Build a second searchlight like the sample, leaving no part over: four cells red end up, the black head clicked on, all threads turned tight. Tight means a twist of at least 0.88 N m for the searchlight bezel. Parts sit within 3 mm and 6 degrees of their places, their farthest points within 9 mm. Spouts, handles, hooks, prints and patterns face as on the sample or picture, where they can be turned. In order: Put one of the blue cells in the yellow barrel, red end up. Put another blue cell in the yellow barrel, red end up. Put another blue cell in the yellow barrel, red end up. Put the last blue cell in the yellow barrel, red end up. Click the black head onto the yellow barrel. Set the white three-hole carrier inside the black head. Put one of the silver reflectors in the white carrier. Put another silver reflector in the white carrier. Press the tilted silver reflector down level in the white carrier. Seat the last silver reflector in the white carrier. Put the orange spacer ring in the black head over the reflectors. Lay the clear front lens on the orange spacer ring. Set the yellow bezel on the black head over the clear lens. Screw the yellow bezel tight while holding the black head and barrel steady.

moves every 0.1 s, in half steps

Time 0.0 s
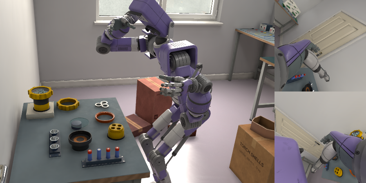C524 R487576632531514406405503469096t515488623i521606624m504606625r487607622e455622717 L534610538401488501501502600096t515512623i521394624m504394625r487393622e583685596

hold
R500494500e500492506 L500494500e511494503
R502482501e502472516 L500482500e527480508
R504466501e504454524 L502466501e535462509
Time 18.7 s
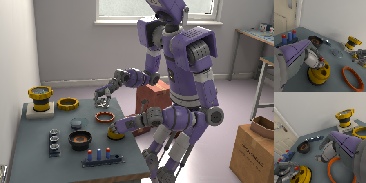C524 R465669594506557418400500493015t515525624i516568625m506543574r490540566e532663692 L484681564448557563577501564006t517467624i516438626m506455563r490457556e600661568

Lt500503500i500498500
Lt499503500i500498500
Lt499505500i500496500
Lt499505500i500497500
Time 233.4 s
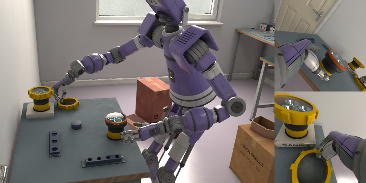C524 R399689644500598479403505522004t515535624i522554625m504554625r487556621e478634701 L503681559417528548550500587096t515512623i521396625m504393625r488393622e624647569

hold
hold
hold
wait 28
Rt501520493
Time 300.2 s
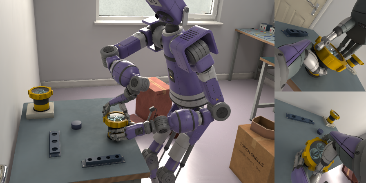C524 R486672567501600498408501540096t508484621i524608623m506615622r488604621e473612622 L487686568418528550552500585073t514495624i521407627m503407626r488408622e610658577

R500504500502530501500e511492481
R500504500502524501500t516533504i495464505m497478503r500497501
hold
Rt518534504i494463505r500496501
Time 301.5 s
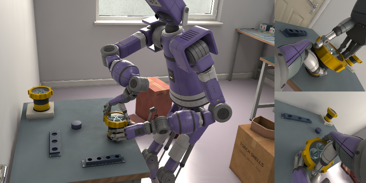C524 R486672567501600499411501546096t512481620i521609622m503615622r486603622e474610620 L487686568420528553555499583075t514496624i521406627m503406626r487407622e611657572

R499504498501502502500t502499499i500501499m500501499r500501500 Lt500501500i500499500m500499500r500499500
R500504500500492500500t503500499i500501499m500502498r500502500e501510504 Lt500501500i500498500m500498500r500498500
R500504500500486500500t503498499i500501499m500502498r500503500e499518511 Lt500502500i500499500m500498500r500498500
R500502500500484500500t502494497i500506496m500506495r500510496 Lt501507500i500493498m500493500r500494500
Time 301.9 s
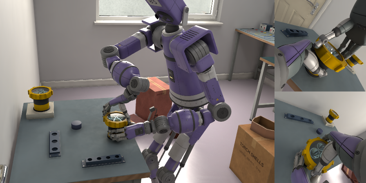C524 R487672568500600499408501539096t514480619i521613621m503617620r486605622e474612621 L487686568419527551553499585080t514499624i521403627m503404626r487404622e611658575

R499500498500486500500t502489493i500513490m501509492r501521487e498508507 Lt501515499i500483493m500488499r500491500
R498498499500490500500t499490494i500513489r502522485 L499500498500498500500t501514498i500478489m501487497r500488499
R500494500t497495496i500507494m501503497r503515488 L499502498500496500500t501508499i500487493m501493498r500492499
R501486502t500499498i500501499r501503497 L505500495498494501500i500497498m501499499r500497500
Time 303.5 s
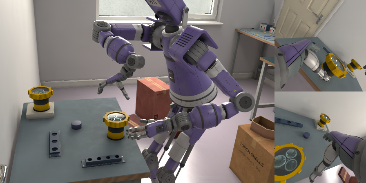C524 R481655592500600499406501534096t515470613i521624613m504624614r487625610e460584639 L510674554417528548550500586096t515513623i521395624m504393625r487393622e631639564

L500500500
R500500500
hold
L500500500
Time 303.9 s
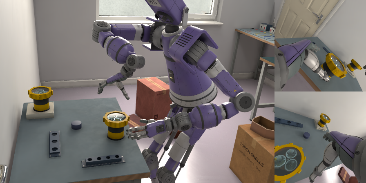C524 R481654592500600499406501534096t515470613i521624613m504624614r487625610e460584638 L510674554417528548550500586096t515513623i521395624m504393625r487393622e631639564

hold
hold
hold
hold
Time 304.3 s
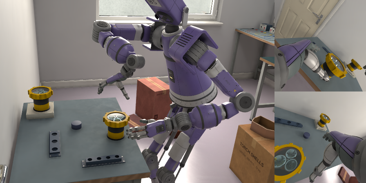C524 R481654592500600499406501534096t515470613i521624613m504624614r487625610e460584638 L510674554417528548550500586096t515513623i521395624m504393625r487393622e631639564

done
